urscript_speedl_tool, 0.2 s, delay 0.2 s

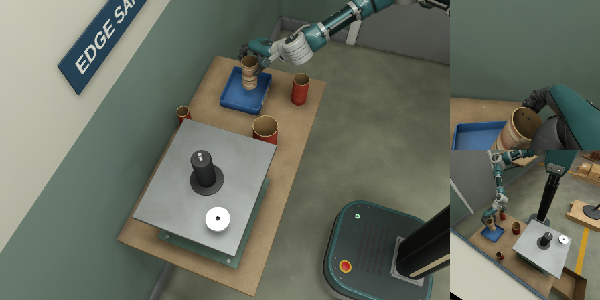R 9 917 833, -33 94 8, -57 -26 78, 49, tips 15 13 124, 24 77 125, 6 77 125, -10 42 56, -22 42 51. Base. Camera 1758, -7 87 49, 100 8 0

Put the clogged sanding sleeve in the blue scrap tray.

speedl(in_tool([-0.007, -0.009, 0.031, 0.00, 0.00, 0.00]), a=5)
rq_move(165)
set_thumb([0.000, 0.000, 0.000])
set_index([0.000, 0.000, 0.000])
set_middle([0.000, 0.000, 0.000])
set_ring([0.000, 0.000, 0.000])
set_little([0.000, 0.000, 0.000])
set_base([0.000, 0.000, 0.00])
